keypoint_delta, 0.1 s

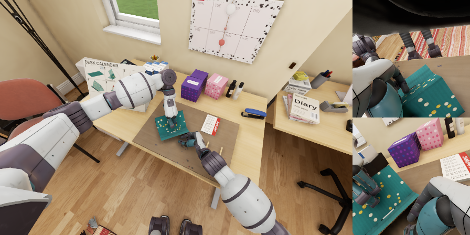R 34 690 333, -76 57 30, 46 16 87, 0, tips 21 42 154, 24 72 155, 9 54 93. L -35 642 434, 1 100 2, -27 -2 96, 34, tips 24 -21 139, 23 -95 140, 8 -55 93. Base. Head 8 55. Camera 719, 0 81 58, 100 0 0

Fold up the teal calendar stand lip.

R499501500498499497503501505t500500500i500501500m500500500 L501503499500500497498501506t499497499i500500500m500501499 B500500500
